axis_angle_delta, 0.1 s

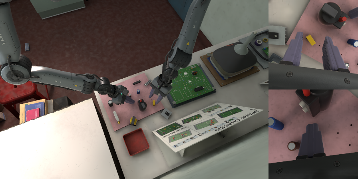R 367 9 30, 44 49 -75, 74 -67 -1, 0. L 442 110 94, 8 -36 -93, -97 -22 0, 38. Base. Camera 697 -187 970, -37 24 -90, 55 84 0

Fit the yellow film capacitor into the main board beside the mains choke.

right position: 0.0 0.0 0.0; gripper: 0.0
left position: 0.1 0.0 -0.1; rotation: 0.14 0.04 0.99 12.6
base: 0.0 0.0 0.0
